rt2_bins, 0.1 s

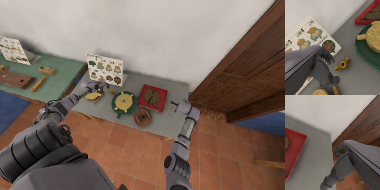R 646 11 186, 0 0 -100, 100 0 0, 96, tips 15 -12 123, 26 105 124, 5 106 125, -16 106 122, -40 102 103. L 347 672 107, 1 -1 -100, -98 -19 -1, 46, tips 15 -16 124, 23 -77 125, 5 -77 125, -11 -40 66, -27 -38 59. Base. Camera 209 43 948, 36 32 -88, 66 -75 0

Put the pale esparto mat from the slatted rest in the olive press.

0 128 128 128 128 128 128 0 128 128 128 128 128 128 128 128 128 128 128 128 128 128 128 115 138 122 127 129 134 132 128 128 128 128 128 128 128 128 128 128 128 128 128 128 128 128 128 128
